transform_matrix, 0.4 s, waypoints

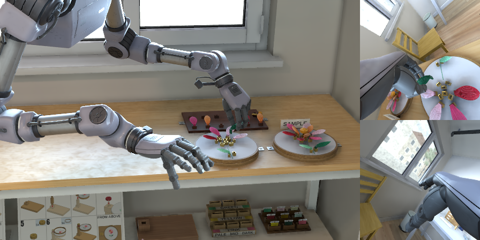R 406 -236 252, 67 -20 -71, 67 -25 70, 96, tips 15 -12 123, 26 105 124, 5 106 125, -16 106 122, -40 102 103. L 415 402 103, 13 15 -98, -74 67 1, 19, tips 15 -29 124, 22 -63 125, 5 -63 125, -12 -43 55, -28 -40 51. Base. Camera 668 -1424 930, -22 89 -41, 97 25 2
right matrix: 0.319 0.669 0.671 0.406 0.947 -0.246 -0.204 -0.236 0.029 0.701 -0.712 0.252; gripper: 0.096; thumb: 0.015 -0.012 0.123; index: 0.026 0.105 0.124; middle: 0.005 0.106 0.125; ring: -0.016 0.106 0.122; little: -0.040 0.102 0.103
left matrix: -0.657 -0.743 0.130 0.415 -0.727 0.670 0.154 0.402 -0.201 0.006 -0.979 0.103; gripper: 0.019; thumb: 0.015 -0.029 0.124; index: 0.022 -0.063 0.125; middle: 0.005 -0.063 0.125; ring: -0.012 -0.043 0.055; little: -0.028 -0.040 0.051
base: 0.000 0.000 0.000

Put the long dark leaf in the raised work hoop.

right matrix: 0.317 0.674 0.667 0.406 0.948 -0.247 -0.201 -0.236 0.030 0.696 -0.717 0.252
left matrix: -0.817 -0.549 0.178 0.441 -0.534 0.836 0.128 0.344 -0.219 0.010 -0.976 0.090; gripper: 0.005; thumb: 0.018 -0.050 0.117; index: 0.021 -0.053 0.121; middle: 0.005 -0.053 0.121; ring: -0.012 -0.043 0.056; little: -0.027 -0.039 0.052
